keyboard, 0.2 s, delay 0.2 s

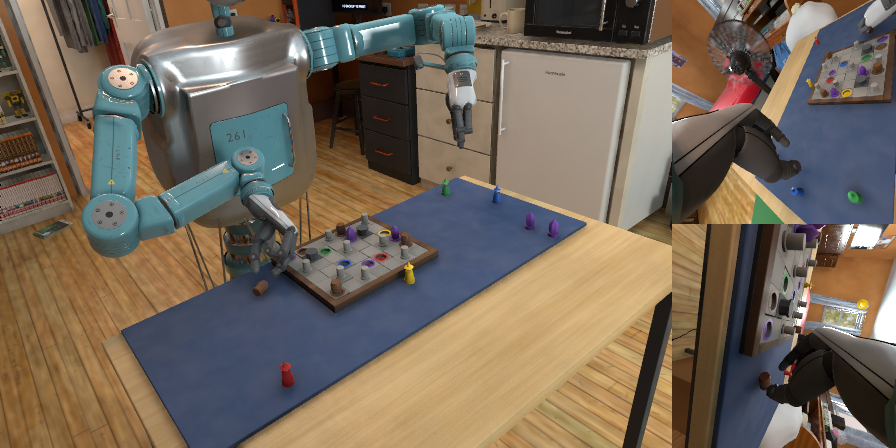R -185 517 809, -32 61 -72, 91 0 -41, 15, tips 15 25 125, 15 68 125, 6 44 74. L 221 393 1056, 0 100 0, 1 0 100, 14, tips 15 -26 124, 16 -68 126, 6 -43 74. Base. Camera 1341, -5 48 88, 99 11 0

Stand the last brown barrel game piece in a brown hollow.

R> a1 f3 s3
